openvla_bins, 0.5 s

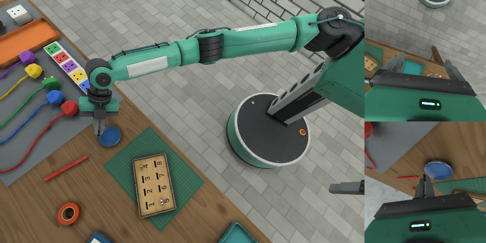R -293 30 607, -28 80 53, 87 -2 49, 5. L 397 185 383, -8 35 93, 83 54 -13, 110. Camera 660, 9 -36 -93

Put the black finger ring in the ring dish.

144 128 130 128 127 128 0 128 128 128 128 128 128 255
